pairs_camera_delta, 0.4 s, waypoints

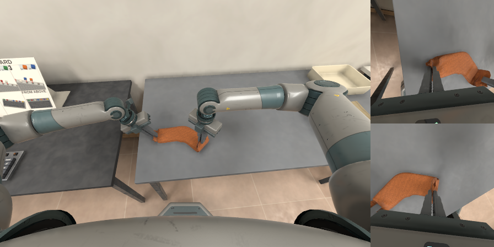R 78 78 691, 1 58 81, 77 51 -38, 5. L -161 61 758, 42 45 79, 88 -41 -24, 5. Base. Head 0 54. Camera 1472, 0 -58 -82

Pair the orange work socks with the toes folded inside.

R: position x=-27 y=-15 z=+11 rotation rx=-1.9 ry=-0.3 rz=-5.8 grip=-3 | L: position x=-1 y=+0 z=+0 rotation rx=+1.5 ry=+5.7 rz=-3.9 grip=-2 | base forward=+0 left=+0 turn_left=+0.0 | head pan=+0.1 tilt=-0.2
